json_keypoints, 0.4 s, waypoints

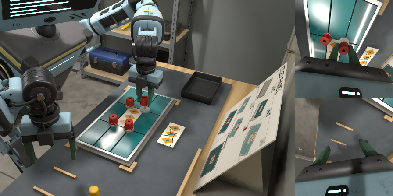R 441 -345 123, 1 0 -100, 82 58 1, 90. L 508 54 84, 0 0 -100, 100 4 0, 29. Base. Camera 874 -727 666, -34 76 -55, 90 44 4
{"right": {"points": [440.9, -344.7, 242.6, 396.5, -376.5, 122.3, 486.5, -312.5, 122.9]}, "left": {"points": [507.6, 53.7, 204.1, 532.2, 54.7, 84.2, 483.6, 52.7, 84.1]}, "base": [0.0, 0.0, 0.000]}

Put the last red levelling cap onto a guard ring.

{"right": {"points": [441.1, -344.5, 242.5, 396.6, -376.3, 122.2, 486.7, -312.3, 122.8]}, "left": {"points": [507.6, 53.7, 200.1, 518.1, 54.3, 80.2, 497.7, 53.1, 80.1]}, "base": [0.1, 0.0, 0.000]}
